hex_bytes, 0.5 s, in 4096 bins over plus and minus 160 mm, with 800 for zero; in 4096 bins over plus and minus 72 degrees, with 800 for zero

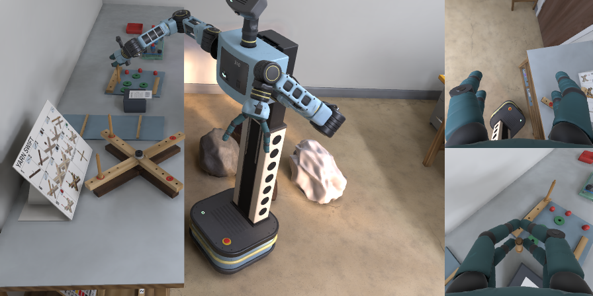R -467 981 1924, -52 64 56, 73 0 68, 0, tips 19 -4 131, 19 9 131, -19 13 131, -19 -13 131. L 131 760 1013, -21 88 -43, -98 -16 15, 112, tips 19 66 131, 19 -66 131, -19 -66 131, -19 66 131. Base. Camera 1196, 5 61 79, 100 -7 0

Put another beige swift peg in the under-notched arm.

4E15223E493C7FE6EFFFF8008008008008008008008008008008008008037FE803800800800000800800800800800800800800800800800800800800800
